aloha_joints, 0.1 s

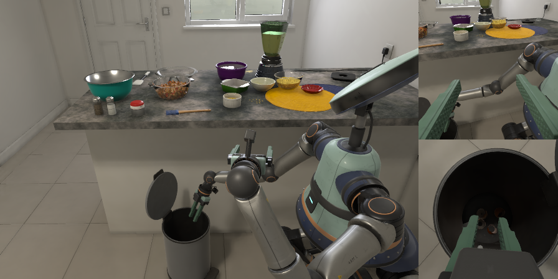R joints 33 14 -4 51 31 -63 -47, 589 -286 397, 39 22 -90, 57 -82 5, 28. L joints 75 36 -24 92 -46 88 -27, 377 94 1015, -25 -94 -22, -97 23 8, 80. Torso joints 53. Camera 499 793 1434, 0 -88 -48, -100 0 -1
[1.309, 0.622, -0.420, 1.597, -0.800, 1.533, -0.467, 1.00, 0.572, 0.246, -0.065, 0.890, 0.538, -1.101, -0.814, 0.35, 0.053]

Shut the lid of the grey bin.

[1.308, 0.623, -0.420, 1.598, -0.800, 1.533, -0.468, 1.00, 0.545, 0.268, -0.058, 1.013, 0.540, -1.131, -0.799, 0.44, 0.053]
